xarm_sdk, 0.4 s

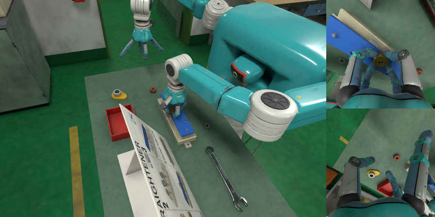R 357 -377 158, 0 -1 -100, 25 97 -1, 38, tips 0 -26 123, 92 0 112, 0 26 123, -96 0 109. L 390 -86 71, 0 -1 -100, 95 -32 0, 24, tips 0 19 122, 19 0 122, 0 -18 122, -19 0 122. Base. Camera 724 286 640, -40 -53 -75, -83 56 5
right.set_servo_cartesian([357.3, -377.5, 158.5, -179.4, 0.2, 165.7])
right.set_gripper_position(259)
right.move_thumb(0.0, -25.7, 122.6)
right.move_index(92.1, 0.0, 112.1)
right.move_middle(0.0, 26.1, 123.1)
right.move_ring(-96.0, 0.0, 108.7)
left.set_servo_cartesian([390.0, -86.1, 71.1, -179.9, 0.5, 71.1])
left.set_gripper_position(160)
left.move_thumb(0.0, 18.8, 121.8)
left.move_index(18.6, 0.0, 121.5)
left.move_middle(0.0, -18.3, 122.2)
left.move_ring(-18.6, 0.0, 122.2)
base.move(0.0, 0.0, 0.0)

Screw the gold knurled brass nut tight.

right.set_servo_cartesian([357.0, -377.4, 158.5, -179.4, 0.2, 165.7])
right.set_gripper_position(258)
right.move_thumb(0.0, -25.8, 122.6)
right.move_index(96.1, 0.0, 108.2)
right.move_middle(0.0, 26.4, 123.2)
right.move_ring(-95.3, 0.0, 108.8)
left.set_servo_cartesian([389.9, -86.5, 72.6, -180.2, 0.1, 19.4])
left.set_gripper_position(62)
left.move_thumb(0.0, -3.8, 108.7)
left.move_index(-11.2, 0.0, 101.3)
left.move_middle(0.0, 13.7, 100.0)
left.move_ring(13.1, 0.0, 100.0)
